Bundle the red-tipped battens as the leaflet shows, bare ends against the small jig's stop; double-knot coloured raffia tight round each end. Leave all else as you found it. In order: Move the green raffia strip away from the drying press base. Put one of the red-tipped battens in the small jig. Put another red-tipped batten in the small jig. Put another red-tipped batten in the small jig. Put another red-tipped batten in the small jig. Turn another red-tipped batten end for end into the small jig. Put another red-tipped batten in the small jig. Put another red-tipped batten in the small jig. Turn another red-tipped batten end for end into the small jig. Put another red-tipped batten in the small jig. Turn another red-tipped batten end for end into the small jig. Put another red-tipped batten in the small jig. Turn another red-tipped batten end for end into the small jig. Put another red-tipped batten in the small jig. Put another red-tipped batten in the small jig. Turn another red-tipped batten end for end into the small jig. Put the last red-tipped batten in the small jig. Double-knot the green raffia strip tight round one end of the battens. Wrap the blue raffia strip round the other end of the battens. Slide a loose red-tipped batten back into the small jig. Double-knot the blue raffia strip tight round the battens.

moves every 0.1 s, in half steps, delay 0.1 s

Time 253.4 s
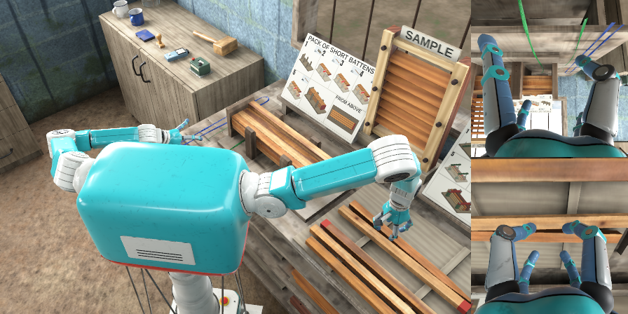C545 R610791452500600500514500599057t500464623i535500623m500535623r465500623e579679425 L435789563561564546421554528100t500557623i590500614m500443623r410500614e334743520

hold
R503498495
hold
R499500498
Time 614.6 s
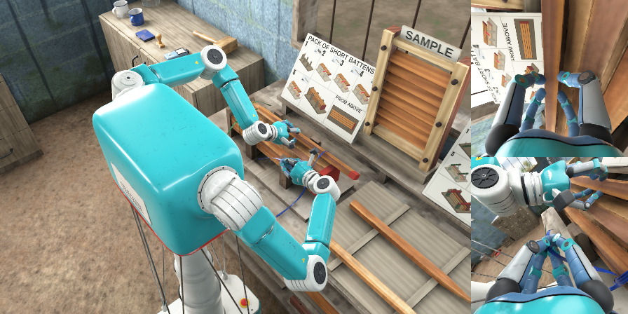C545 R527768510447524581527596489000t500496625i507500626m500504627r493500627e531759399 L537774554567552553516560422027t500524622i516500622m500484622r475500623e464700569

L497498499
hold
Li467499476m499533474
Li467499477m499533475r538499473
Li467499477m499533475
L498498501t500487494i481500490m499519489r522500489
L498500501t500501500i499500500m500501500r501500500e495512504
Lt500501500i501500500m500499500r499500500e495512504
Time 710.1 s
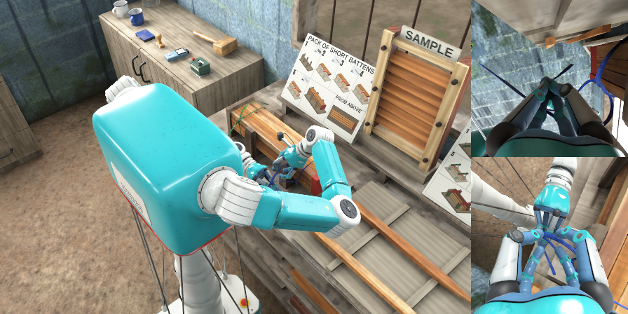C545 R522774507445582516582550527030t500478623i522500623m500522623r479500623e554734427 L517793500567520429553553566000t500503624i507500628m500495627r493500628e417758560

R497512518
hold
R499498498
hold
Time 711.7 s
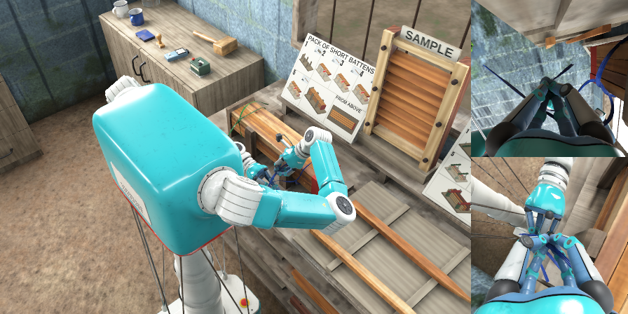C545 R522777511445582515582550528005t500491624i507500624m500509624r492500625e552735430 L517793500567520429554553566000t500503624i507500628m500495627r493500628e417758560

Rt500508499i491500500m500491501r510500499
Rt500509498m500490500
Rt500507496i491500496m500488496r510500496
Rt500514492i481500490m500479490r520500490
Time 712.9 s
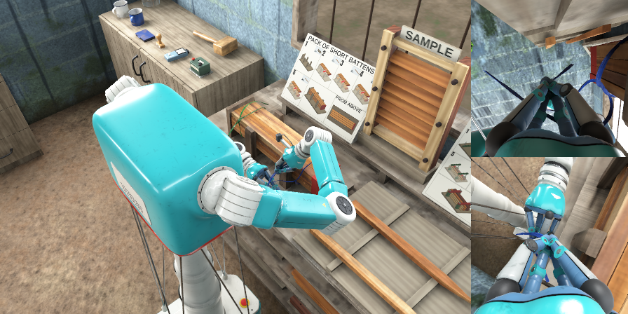C545 R522777511445582515582550528000t500494625i505500627m500506628r495500627e552735430 L517793500567520429554553566000t500503624i507500628m500495627r493500628e417758560

hold
R503486501513506506500 L502502493496488508500
R505472503523514514500 L501508485492476515500
R509468501528516514500 L502508480491472518500
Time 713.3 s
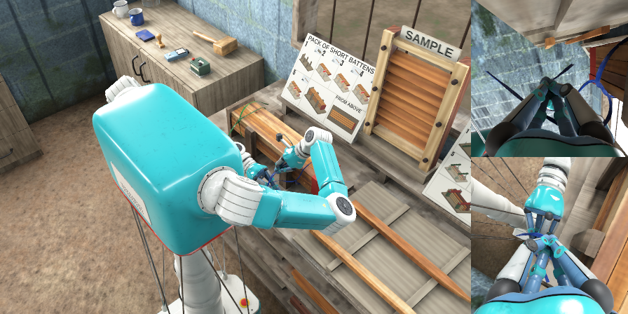C545 R522776511444580519581550529000t500494625i505500627m500506628r495500627e552736429 L518794500569521431550555567000t500503624i507500628m500495627r493500628e417758560

R508468504528516514500 L503508482491472518500
R508468506528516514500 L501508485490472516500
R508470504530514514500 L501508485490472516500
R509476501532508507500 L501506483490472516500
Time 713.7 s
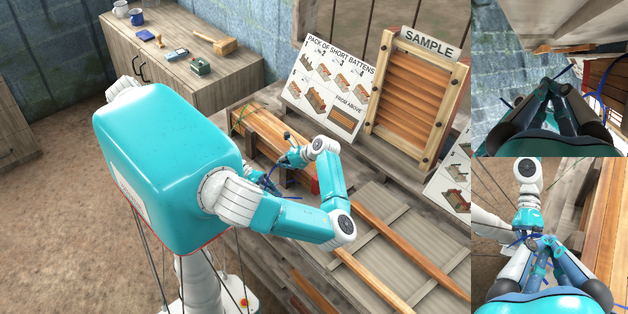C545 R524770513440568542580553530000t500494625i505500627m500506628r495500627e551741419 L518796497579526445527565571000t500503624i507500628m500495627r493500628e418757562

R506482500531502498500 L501508485490470516500
R504488501530496490500 L501508485492470513500e515506482
R504494501531492486500 L503508484491470511500e510514472
R504496501531492484500 L503508484490468509500e503522463
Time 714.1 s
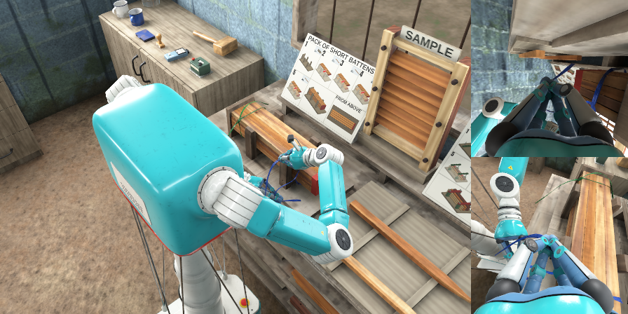C545 R526766513441556558580544540000t500494625i505500627m500506628r495500627e548745412 L519799494586533461504572569000t500503624i507500628m500495627r493500628e423756560

R502496499530492482500 L501508485490468509500
R504496499529494480500 L501506485490468509500
R504496499527494481500 L504506486490468507500
R504496499527494481500 L504506486490468507500
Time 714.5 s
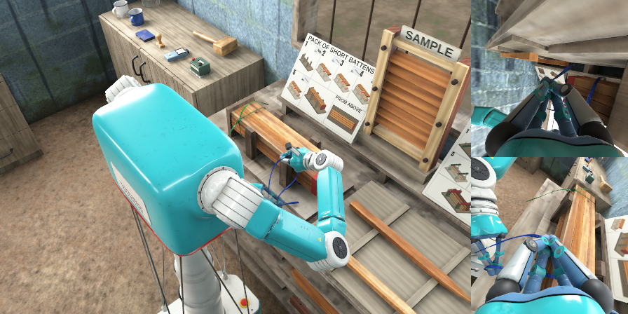C545 R527765514444551565582525551000t500494625i505500627m500506628r495500627e545748408 L520801492590537478485576563000t500503624i507500628m500495627r493500628e423761552

R504496501527494479500 L502506487490472507500
R504498499522492476500 L501502491493482504500
R504502499517488474500
R503506497512484473500
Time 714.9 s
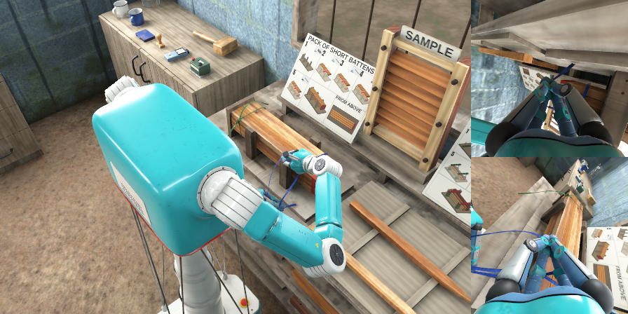C545 R528765514449546572581498558000t500494625i505500627m500506628r495500627e543750405 L520802489591541495467579552000t500503624i507500628m500495627r493500628e421766541

R503508497508482472500
R505508496505482471500
R505510496503482470500
R503510495503482472500
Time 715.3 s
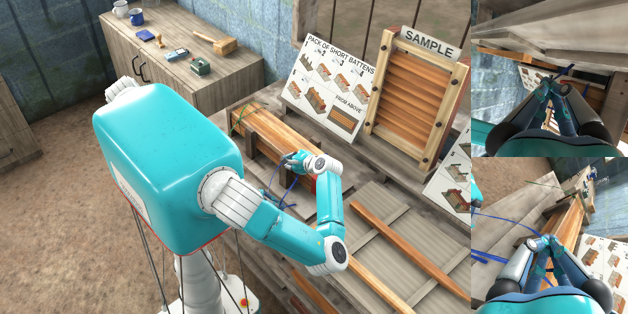C545 R529767513450552569570477568000t500494625i505500627m500506628r495500627e545748406 L521802489591541496467579552000t500503624i507500628m500495627r493500628e421766541

R503508495503480472500
R503508495503478472500
R503508497502480474500
R501506497501488485500
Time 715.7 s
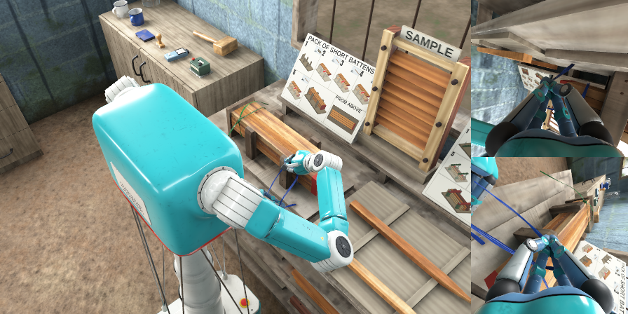C545 R530770512452560564555464575000t500494625i505500627m500506628r495500627e548745407 L520802489591541495467579552000t500503624i507500628m500495627r493500628e421766541

hold
hold
hold
R499484504506500500500 L498508492500490500500
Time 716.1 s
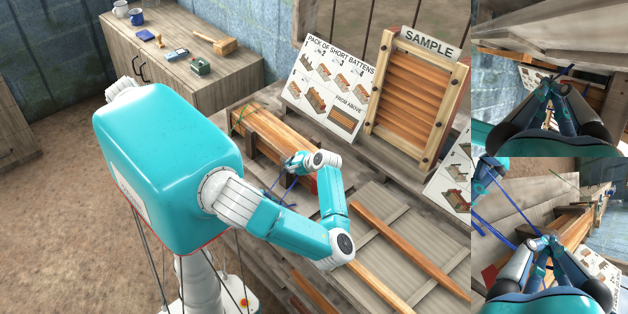C545 R531771512453564561546459579000t500494625i505500627m500506628r495500627e549744408 L520802489591541495467579552000t500503624i507500628m500495627r493500628e421766541

R501470510510500499500 L495516485500482500500
R501466510512500498500 L496510487500486500500
R501468508511498501500
R500480506506498500500
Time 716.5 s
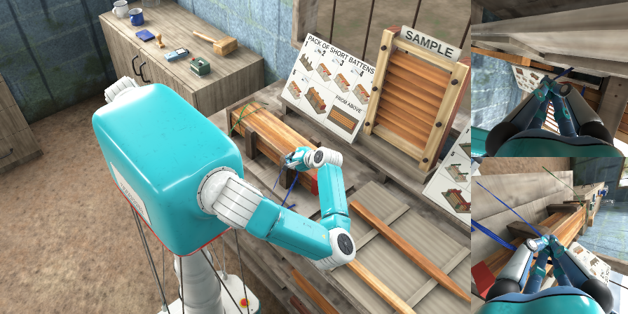C545 R531766514454560565545453576000t500494625i505500627m500506628r495500627e549744408 L520805487591541504463579548000t500503624i507500628m500495627r493500628e420768534

hold
hold
hold
hold
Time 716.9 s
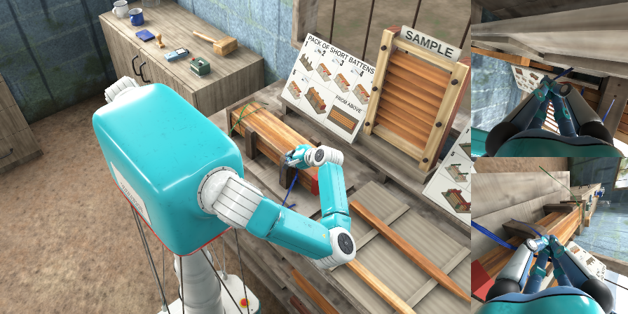C545 R531764515453559566545451575000t500494625i505500627m500506628r495500627e549744409 L520805487591541504462579548000t500503624i507500628m500495627r493500628e420768534

hold
hold
hold
hold
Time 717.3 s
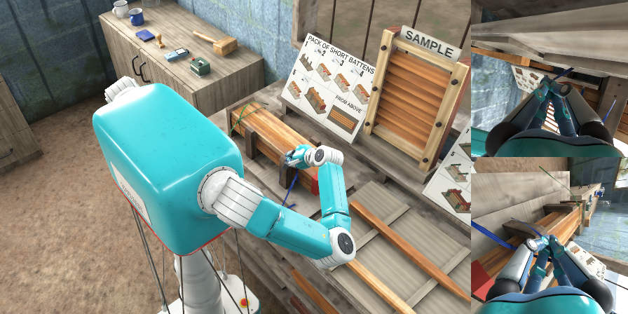C545 R531764515453559566545451575000t500494625i505500627m500506628r495500627e549744409 L520805487591541504462579548000t500503624i507500628m500495627r493500628e420768534

hold
hold
hold
hold
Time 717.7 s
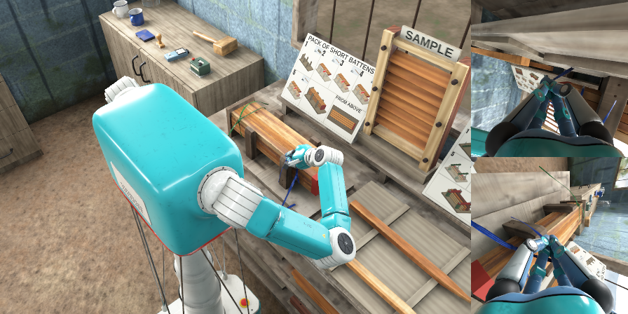C545 R531764515453559566545451575000t500494625i505500627m500506628r495500627e549744409 L520805487591541504462579548000t500503624i507500628m500495627r493500628e420768534

hold
hold
hold
hold
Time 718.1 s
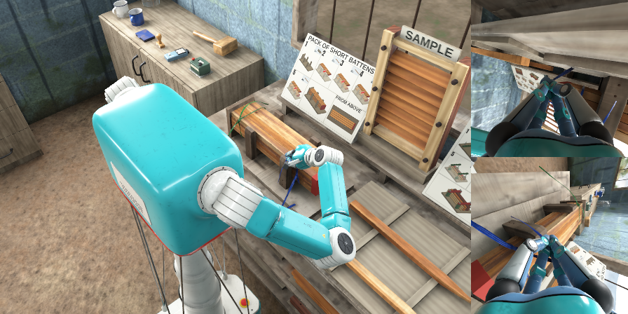C545 R531764515453559566545451575000t500494625i505500627m500506628r495500627e549744409 L520805487591541504462579548000t500503624i507500628m500495627r493500628e420768534

hold
hold
hold
hold
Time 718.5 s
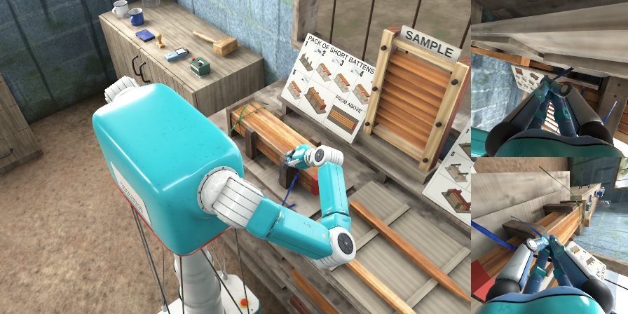C545 R531764515453559566545451575000t500494625i505500627m500506628r495500627e549744409 L520805487591541504462579548000t500503624i507500628m500495627r493500628e420768534

hold
R501506497499492490500
R503514495498482480500 L497496499502500499500
R503516495499478477500 L492494502511498501500
R501516496498478475500 L489490504521498500500
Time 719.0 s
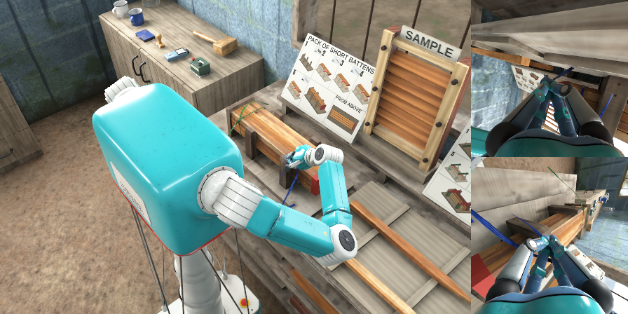C545 R532767514454564561533449579000t500494625i505500627m500506628r495500627e550743410 L520805487591541504462578550000t500503624i507500628m500495627r493500628e420768534

R503518495496480476500 L486488502525496500500e504498499
R503516495497482478500 L484488503526496502500
R501508497498488486500 L487488504524498503500
L487490506524498503500
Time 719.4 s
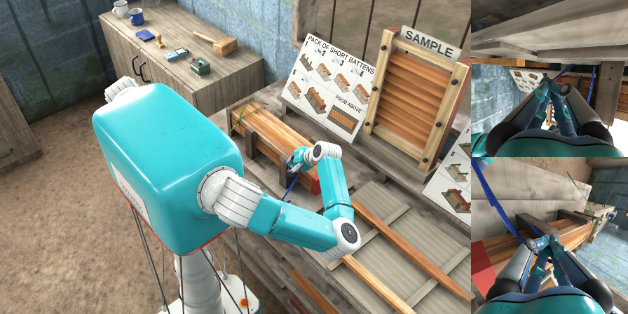C545 R533771513457573553513446583000t500494625i505500627m500506628r495500627e552740413 L517803489591540514461568562000t500503624i507500628m500495627r493500628e420768533

L487490506526498502500
L488490508527498504500
L490490507525500505500
L492490509525502505500
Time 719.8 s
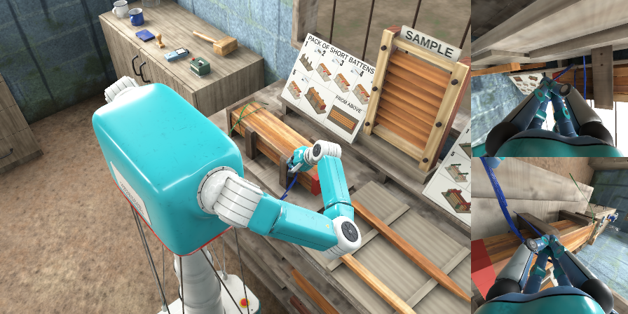C545 R533771513457573553512447584000t500494625i505500627m500506628r495500627e553739413 L514801491589539522458553574000t500503624i507500628m500495627r493500628e420768533

L490490509525502505500
L490490509523502507500
L493490511524502509500
L494488513524504509500
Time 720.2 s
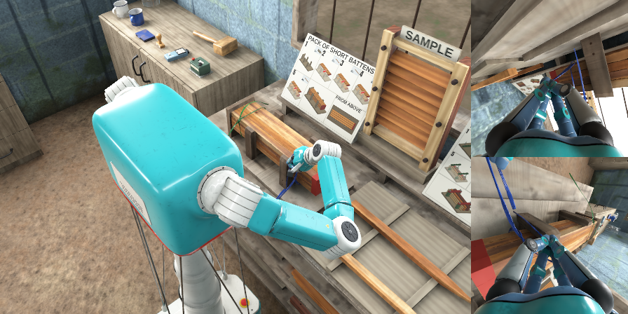C545 R533771513457573553512447584000t500494625i505500627m500506628r495500627e553739413 L513799493588538528458537583000t500503624i507500628m500495627r493500628e421768534

L494488513522506510500
L494490513522508510500
L495488510520508510500e512490524
L497488509520508510500
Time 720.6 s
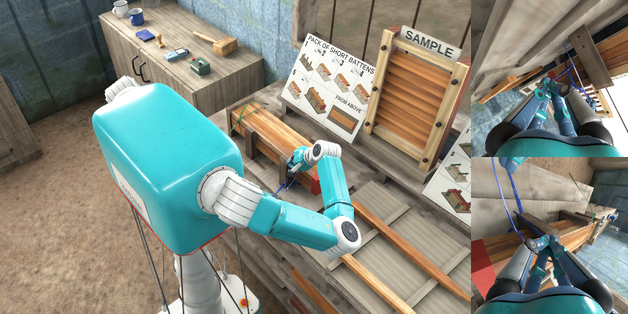C545 R533771513457573553512447584000t500494625i505500627m500506628r495500627e553739413 L511798496587540530460519590000t500503624i507500628m500495627r493500628e422767537

L498492507
hold
L497496499500500500500
hold
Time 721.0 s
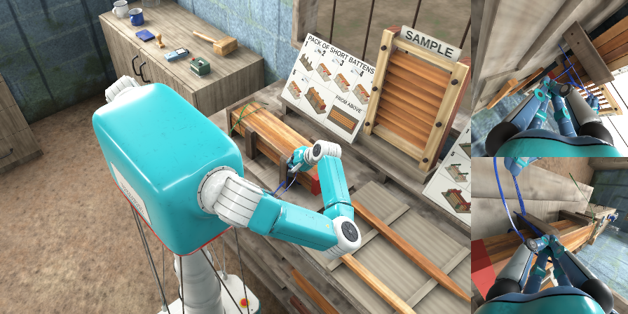C545 R533771513457573553512447584000t500494625i505500627m500506628r495500627e553739413 L511797497586541530462511592000t500503624i507500628m500495627r493500628e424765540

hold
R499498490499504503500
R498498480495508504500
R494498475493510504500
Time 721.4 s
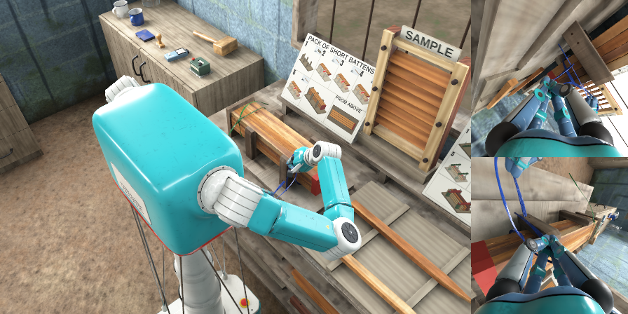C545 R532771512457573553514448584000t500494625i505500627m500506628r495500627e553739412 L511796497586541530462511592000t500503624i507500628m500495627r493500628e424765540

R492498475492510507500 L500498500503502501500
R489498478494510508500 L499492503508504504500
R486500482497510509500 L500486506513508506500
R486500482497510509500 L502484506518510509500
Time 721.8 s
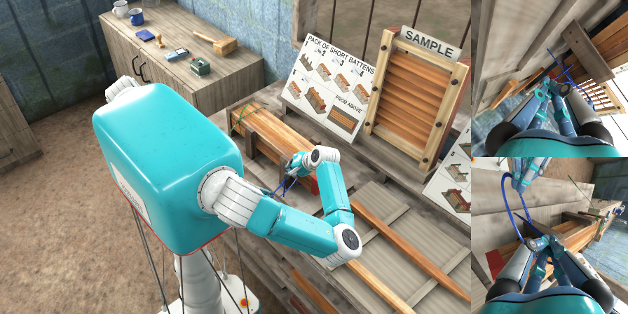C545 R531771507457574553523453585000t500494625i505500627m500506628r495500627e552740408 L511796498586541530464507593000t500503624i507500628m500495627r493500628e424765540

R484500482494510508500 L502484506520510508500
R484500482494510508500 L502484506517510507500
R484500482497508509500 L502484508517510507500
R490498489 L504484505517510507500
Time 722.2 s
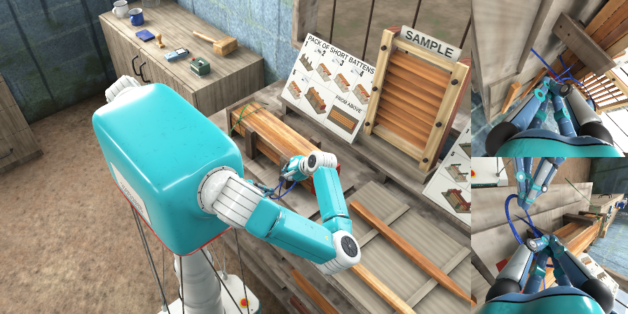C545 R527772503456573553533458584000t500494625i505500627m500506628r495500627e551742404 L512793499586542529472492596000t500503624i507500628m500495627r493500628e427763544

L503484503517512507500
L503484503517512507500
L504484505517512507500
L504484505517512507500
